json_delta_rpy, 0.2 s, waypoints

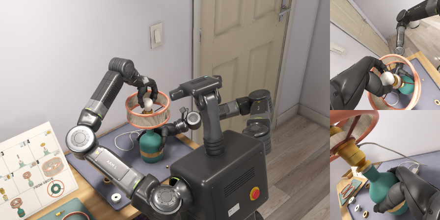R 488 -38 835, -22 91 -34, 97 24 2, 95, tips 15 -9 123, 21 104 124, 4 98 126, -13 99 122, -28 106 100. L 487 -43 1055, 0 0 -100, -15 99 0, 38, tips 15 -17 124, 24 -70 125, 6 -70 125, -10 -41 57, -22 -41 52. Base. Camera -535 694 1910, 63 -51 -58, -65 -76 -3

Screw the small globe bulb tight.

{"right": {"position": {"x": -0.8, "y": 1.2, "z": -0.3}, "rotation": {"roll": -0.1, "pitch": 0.2, "yaw": 0.1}, "grip": 0.84, "thumb": {"thumb_x": -0.8, "thumb_y": 2.9, "thumb_z": 0.1}, "index": {"index_x": -0.1, "index_y": -3.5, "index_z": 1.1}, "middle": {"middle_x": 0.2, "middle_y": -6.2, "middle_z": 0.0}, "ring": {"ring_x": 0.0, "ring_y": -3.2, "ring_z": 0.4}}, "left": {"position": {"x": 0.2, "y": 0.4, "z": -1.2}, "rotation": {"roll": 0.1, "pitch": 0.2, "yaw": -25.7}, "grip": 0.24, "thumb": {"thumb_x": 0.2, "thumb_y": -8.2, "thumb_z": -1.2}, "index": {"index_x": -0.5, "index_y": 5.7, "index_z": -1.3}, "middle": {"middle_x": 0.0, "middle_y": 4.6, "middle_z": -1.4}, "ring": {"ring_x": -0.1, "ring_y": -0.1, "ring_z": -0.1}, "little": {"little_x": 0.4, "little_y": 0.0, "little_z": -0.1}}, "base": {"forward": 0.0, "left": 0.1, "turn_left": 0.0}}
